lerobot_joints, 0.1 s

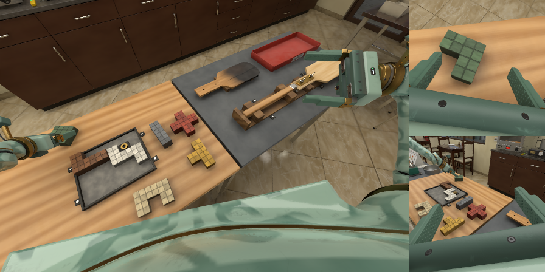R joints -6 42 37 118 -84 93 -96, 367 -322 339, 42 90 -12, 89 -38 27, 110. L joints 67 75 -97 91 30 -17 -110, 531 485 73, 74 -2 -67, -4 -100 -1, 102. Torso joints 375. Base. Camera 120 -13 575, 50 -10 -86, -20 -98 0
{"right_j1.pos": -5.5, "right_j2.pos": 42.2, "right_j3.pos": 37.3, "right_j4.pos": 118.4, "right_j5.pos": -84.0, "right_j6.pos": 93.2, "right_j7.pos": -96.1, "right_grip.pos": 100, "left_j1.pos": 66.6, "left_j2.pos": 75.4, "left_j3.pos": -97.1, "left_j4.pos": 90.6, "left_j5.pos": 29.5, "left_j6.pos": -17.2, "left_j7.pos": -110.0, "left_grip.pos": 92, "t1.pos": 374.9, "forward.pos": 0.0, "left.pos": 0.0, "turn_left.pos": 0.0}

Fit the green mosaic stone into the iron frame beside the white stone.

{"right_j1.pos": -5.4, "right_j2.pos": 42.3, "right_j3.pos": 37.3, "right_j4.pos": 118.3, "right_j5.pos": -84.0, "right_j6.pos": 93.2, "right_j7.pos": -96.1, "right_grip.pos": 100, "left_j1.pos": 81.1, "left_j2.pos": 71.6, "left_j3.pos": -115.6, "left_j4.pos": 81.9, "left_j5.pos": 42.9, "left_j6.pos": -4.2, "left_j7.pos": -127.4, "left_grip.pos": 92, "t1.pos": 374.9, "forward.pos": 0.1, "left.pos": 0.0, "turn_left.pos": 0.0}
